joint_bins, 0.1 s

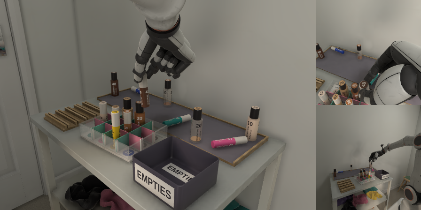R joints 24 -2 108 32 69 -54, 587 -12 1020, 0 56 -83, 100 2 1, 6, tips 21 48 177, 22 86 178, 9 64 89, -14 61 80, -31 59 72. Torso joints 348. Base. Camera 115 -455 1200, 71 60 -38, 65 -76 1

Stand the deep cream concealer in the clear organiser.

131 131 136 139 126 116 0 128 128 128 128 128 128 128 128 128 128 128 128 128 128 128 128 128 128 128
